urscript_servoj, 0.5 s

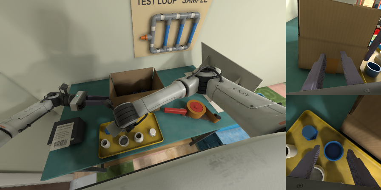R joints 74 14 -98 117 -129 82 77, 363 39 841, 29 17 -94, 49 -87 0, 66. L joints 56 38 -75 55 -27 73 -88, 520 101 887, -7 -97 -24, -95 -1 32, 35. Torso joints 373. Base. Head -14 50. Camera 145 -19 1338, 62 -16 -77, -24 -97 0
servoj([1.2877, 0.2476, -1.7137, 2.0347, -2.2456, 1.4233, 1.3387]) # right
rq_move(124) # right
servoj([0.9776, 0.6585, -1.3039, 0.9634, -0.4796, 1.2827, -1.5363]) # left
rq_move(185) # left
set_torso([0.373])
set_base([0.000, 0.000, 0.0000])
set_head([-0.2446, 0.8743])

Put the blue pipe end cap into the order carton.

servoj([1.2683, 0.2474, -1.7336, 2.0236, -2.2789, 1.4078, 1.3415]) # right
set_base([0.000, 0.000, -0.0004])
